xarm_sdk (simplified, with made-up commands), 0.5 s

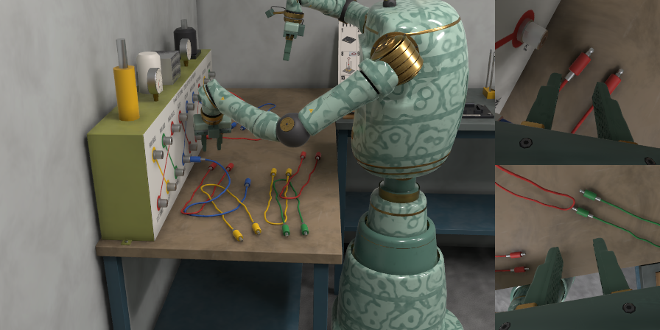R 372 -324 1115, 17 1 -98, 2 -100 -1, 34. L 586 34 911, 14 -40 -91, -96 -29 -2, 34. Base. Camera 240 1773 1586, 12 -91 -39, -99 -12 -3
right.set_servo_cartesian([372.1, -324.2, 1115.1, -179.5, -10.0, 0.8])
right.set_gripper_position(259)
left.set_servo_cartesian([586.4, 33.5, 911.2, -179.0, -24.7, -73.3])
left.set_gripper_position(266)
base.move(0.0, 0.0, 0.0)

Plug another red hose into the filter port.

right.set_servo_cartesian([372.0, -324.1, 1115.1, -179.6, -10.0, 0.8])
left.set_servo_cartesian([588.8, 12.8, 859.4, -179.2, -25.0, -71.5])
left.set_gripper_position(297)
base.move(0.2, 0.0, 0.0)
